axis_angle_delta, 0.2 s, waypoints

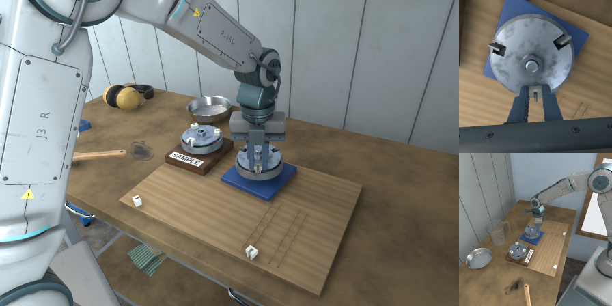R 542 80 943, 0 -1 -100, 69 -73 0, 17. Camera 157 -335 1371, 49 66 -57, 78 -63 -6

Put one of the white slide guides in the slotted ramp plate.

position: 0.1 0.0 0.2; rotation: -0.59 0.80 0.00 2.8; gripper: 0.0
